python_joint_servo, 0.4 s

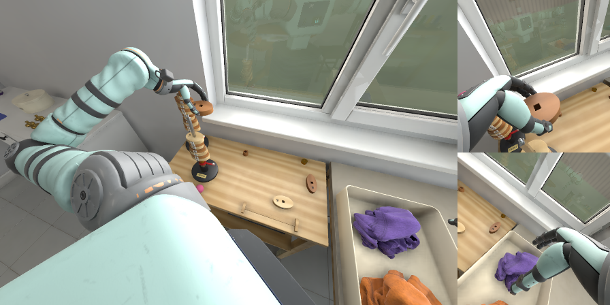R joints 50 71 -40 116 99 -69 45, 461 -198 303, -10 18 -98, 87 50 0, 77, tips 12 -5 105, 18 84 105, 4 84 105. L joints -49 61 70 132 113 -78 70, 266 465 391, 27 -44 -86, -85 -53 0, 54, tips 12 -7 105, 18 -72 105, 4 -73 105. Torso joints 315. Base. Head 51 49. Camera 70 61 679, 37 51 -78, 77 -63 -4
right.servo_j([0.869, 1.248, -0.694, 2.020, 1.731, -1.212, 0.790])
right.gripper.move(0.077)
right.move_thumb(0.012, -0.005, 0.105)
right.move_index(0.018, 0.084, 0.105)
right.move_middle(0.004, 0.084, 0.105)
left.servo_j([-0.859, 1.059, 1.228, 2.307, 1.970, -1.355, 1.218])
left.gripper.move(0.054)
left.move_thumb(0.012, -0.007, 0.105)
left.move_index(0.018, -0.072, 0.105)
left.move_middle(0.004, -0.073, 0.105)
torso.move(0.315)
base.move(0.000, 0.000, 0.000)
head.move(0.884, 0.852)

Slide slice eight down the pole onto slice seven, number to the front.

right.servo_j([0.872, 1.250, -0.692, 2.022, 1.735, -1.214, 0.792])
right.move_index(0.017, 0.085, 0.105)
left.servo_j([-0.864, 0.990, 1.271, 2.289, 2.031, -1.411, 1.157])
left.gripper.move(0.039)
left.move_thumb(0.014, -0.028, 0.101)
left.move_index(0.017, -0.059, 0.104)
left.move_middle(0.003, -0.064, 0.104)
torso.move(0.314)
